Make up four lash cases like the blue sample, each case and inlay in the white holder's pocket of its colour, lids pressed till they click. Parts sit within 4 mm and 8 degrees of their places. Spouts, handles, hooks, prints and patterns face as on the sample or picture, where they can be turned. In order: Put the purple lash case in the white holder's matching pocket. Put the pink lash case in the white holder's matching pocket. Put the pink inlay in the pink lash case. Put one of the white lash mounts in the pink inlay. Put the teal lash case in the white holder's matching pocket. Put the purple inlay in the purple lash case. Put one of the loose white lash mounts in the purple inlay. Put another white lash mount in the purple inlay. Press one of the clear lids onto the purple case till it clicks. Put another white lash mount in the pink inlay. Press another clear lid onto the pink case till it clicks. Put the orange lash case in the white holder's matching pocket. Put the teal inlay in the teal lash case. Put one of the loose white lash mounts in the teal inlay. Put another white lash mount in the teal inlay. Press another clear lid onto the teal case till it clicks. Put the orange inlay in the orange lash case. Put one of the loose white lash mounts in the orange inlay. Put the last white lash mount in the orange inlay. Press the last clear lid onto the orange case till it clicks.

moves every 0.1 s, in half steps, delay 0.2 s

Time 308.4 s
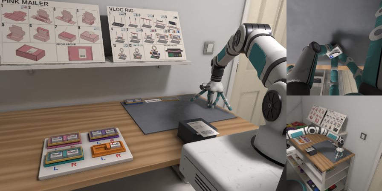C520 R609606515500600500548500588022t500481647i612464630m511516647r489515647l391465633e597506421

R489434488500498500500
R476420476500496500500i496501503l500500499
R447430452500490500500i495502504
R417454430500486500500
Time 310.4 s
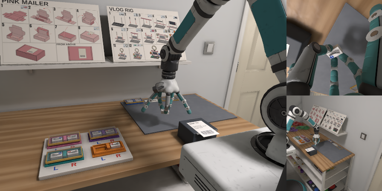C520 R528588447500600500501500600022t500481647i602467638m512516647r489516647l398467638e565459378

R404498414498482502500
R404498414498482502500
R404498416498482502500
R402498417498482502500
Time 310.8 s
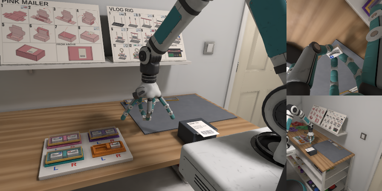C520 R507588429501600501487500599022t500481647i602467638m512516647r489516647l398467638e557458371

R402500417498482500500
R404502416500484500500
R409512419500484502500
R417524428498484502500
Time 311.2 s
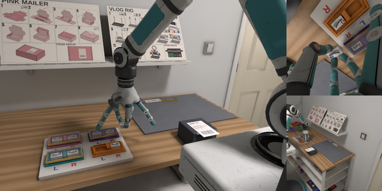C520 R485588411501600500474500597022t500481647i602467638m512516647r489516647l398467638e549460366

R445538453498490502500
R475544477498496502500
R496528493
hold
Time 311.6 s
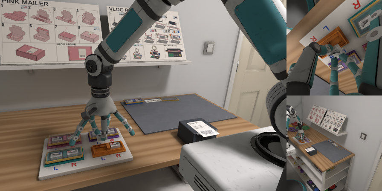C520 R468593397501600500464500593022t500481647i602467638m512516647r489516647l398467638e538465362

R504498499500500500500
hold
hold
hold
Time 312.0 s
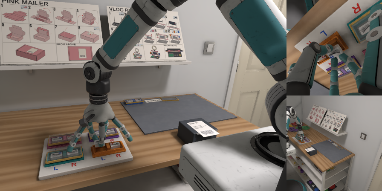C520 R467597396500600500464500593022t500481647i602467638m512516647r489516647l398467638e536467363

hold
hold
R504498501
hold
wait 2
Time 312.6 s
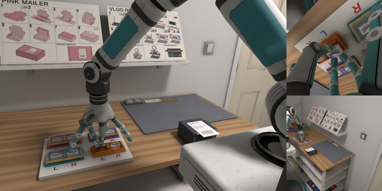C520 R467597396500600500464500593022t500481647i602467638m512516647r489516647l398467638e536467363

R506500499500498500500
R506504499500496500500
R506508499
R504512499
R502512500
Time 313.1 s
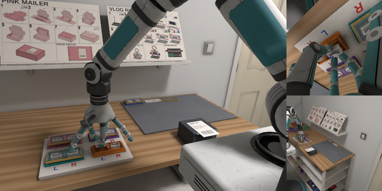C520 R467598396500600500462500593022t500481647i602467638m512516647r489516647l398467638e536467363

R502508500
R502504500
hold
hold
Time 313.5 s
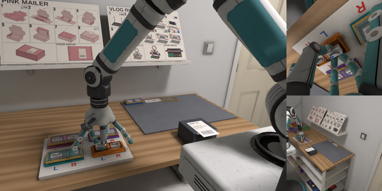C520 R467601396500600500462500593022t500481647i602467638m512516647r489516647l398467638e534468364

hold
R504500499t500502499m501499500r500498499
Rt500501500m500499500r500499500
R503500497t500499500m500501500r500501500
R503498497m501501500r499501500
Rt500499500m501501500r499501500
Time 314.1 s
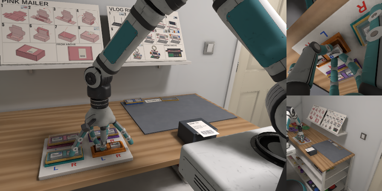C520 R468601396500600500462500593023t500481647i602467638m512516647r489516647l398467638e534468364

Rt500499500m502501500r498501500
Rt500496500m503503500r497503500
R502498500i501500499m502503500l499500499
Ri506498495m501501500l494498496
